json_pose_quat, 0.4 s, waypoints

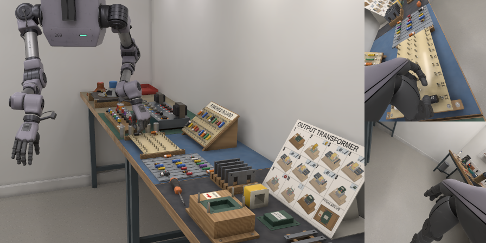R 620 -38 901, 0 -1 -100, 100 0 0, 96, tips 15 -12 123, 26 105 124, 5 106 125, -16 106 122, -40 102 103. L 90 317 856, -17 -15 -97, -74 -64 23, 10, tips 15 -28 108, 22 -64 110, 5 -43 69, -12 -41 61, -27 -38 56. Base. Camera 2275 601 1516, -96 -2 -27, -3 100 1
{"right": {"position": [0.620, -0.038, 0.901], "rotation": [0.005, 0.707, 0.707, -0.003], "gripper": 0.096, "thumb": [0.015, -0.012, 0.123], "index": [0.026, 0.105, 0.124], "middle": [0.005, 0.106, 0.125], "ring": [-0.016, 0.106, 0.122], "little": [-0.040, 0.102, 0.103]}, "left": {"position": [0.090, 0.317, 0.856], "rotation": [0.107, 0.904, -0.413, -0.046], "gripper": 0.010, "thumb": [0.015, -0.028, 0.108], "index": [0.022, -0.064, 0.110], "middle": [0.005, -0.043, 0.069], "ring": [-0.012, -0.041, 0.061], "little": [-0.027, -0.038, 0.056]}, "base": [0.000, 0.000, 0.000]}

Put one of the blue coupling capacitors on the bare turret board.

{"right": {"position": [0.621, -0.038, 0.901]}, "left": {"position": [0.228, 0.370, 0.859], "rotation": [0.054, 0.945, -0.320, -0.035], "gripper": 0.009, "thumb": [0.016, -0.028, 0.108], "middle": [0.005, -0.043, 0.074], "ring": [-0.012, -0.040, 0.066], "little": [-0.027, -0.038, 0.058]}}
